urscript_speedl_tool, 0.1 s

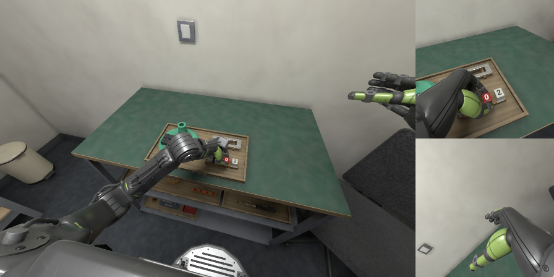R 340 159 297, -57 18 80, 81 -3 58, 96, tips 15 -12 123, 21 106 124, 4 106 125, -13 107 122, -28 104 102. L 68 470 328, 48 87 -12, -25 0 -97, 8, tips 15 -30 124, 15 -63 125, 6 -43 73, -10 -40 65, -21 -39 58. Base. Camera 514, 0 73 68, 100 0 0

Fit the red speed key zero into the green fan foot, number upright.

speedl(in_tool([0.000, 0.000, 0.000, 0.00, 0.00, 0.00]), a=5) # right
rq_move(0) # right
set_thumb([0.000, 0.000, 0.000]) # right
set_index([0.000, 0.000, 0.000]) # right
set_middle([0.000, 0.000, 0.000]) # right
set_ring([0.000, 0.000, 0.000]) # right
set_little([0.000, 0.000, 0.000]) # right
speedl(in_tool([0.007, 0.001, -0.008, 0.00, 0.00, 0.00]), a=5) # left
rq_move(255) # left
set_thumb([-0.002, -0.017, -0.003]) # left
set_index([0.000, 0.014, -0.002]) # left
set_middle([0.000, -0.001, -0.015]) # left
set_ring([0.000, 0.000, -0.016]) # left
set_little([0.000, -0.016, -0.016]) # left
set_base([0.000, 0.000, 0.00])
